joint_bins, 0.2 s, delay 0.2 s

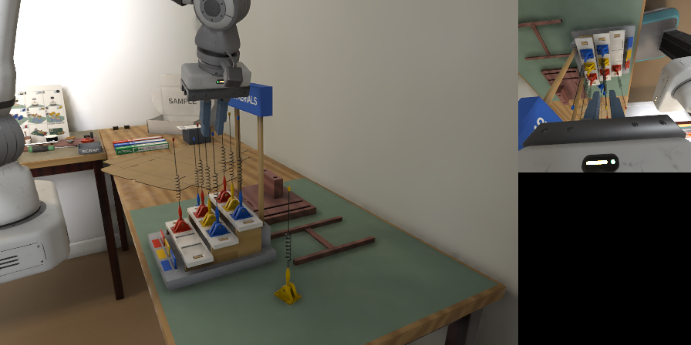R joints 42 17 102 18 75 -133, 437 -249 289, 4 37 -93, -99 10 0, 17. Torso joints 479. Base. Camera 159 -866 431, 50 80 -33, 85 -53 -1

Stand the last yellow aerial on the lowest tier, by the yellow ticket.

131 134 117 124 128 135 39 128 128 128 128
